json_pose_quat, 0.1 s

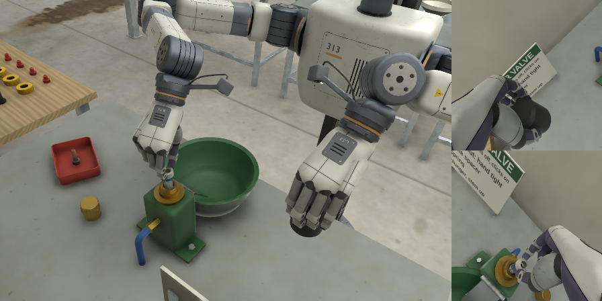R 596 -174 997, 0 0 -100, 97 26 0, 9, tips 15 29 124, 16 62 125, 7 45 63, -10 42 56, -22 42 51. L 567 114 1072, 0 0 -100, -99 17 0, 47, tips 15 -13 124, 21 -75 125, 4 -76 125, -12 -68 122, -28 -70 110. Base. Camera 962 214 1508, -63 -42 -65, -59 81 5
{"right": {"position": [0.596, -0.174, 0.997], "rotation": [0.002, -0.610, -0.793, 0.000], "gripper": 0.009, "thumb": [0.015, 0.029, 0.124], "index": [0.016, 0.062, 0.125], "middle": [0.007, 0.045, 0.063], "ring": [-0.010, 0.042, 0.056], "little": [-0.022, 0.042, 0.051]}, "left": {"position": [0.567, 0.114, 1.072], "rotation": [0.000, -0.645, 0.764, 0.001], "gripper": 0.047, "thumb": [0.015, -0.013, 0.124], "index": [0.021, -0.075, 0.125], "middle": [0.004, -0.076, 0.125], "ring": [-0.012, -0.068, 0.122], "little": [-0.028, -0.070, 0.110]}, "base": [0.000, 0.000, 0.000]}

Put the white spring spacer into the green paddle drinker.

{"right": {"position": [0.596, -0.174, 0.992], "gripper": 0.000, "thumb": [0.016, 0.042, 0.120], "index": [0.018, 0.049, 0.121], "ring": [-0.011, 0.042, 0.056]}, "left": {"position": [0.567, 0.114, 1.073], "gripper": 0.032, "thumb": [0.016, -0.039, 0.119], "index": [0.019, -0.061, 0.123], "middle": [0.005, -0.066, 0.123], "ring": [-0.012, -0.067, 0.121]}}
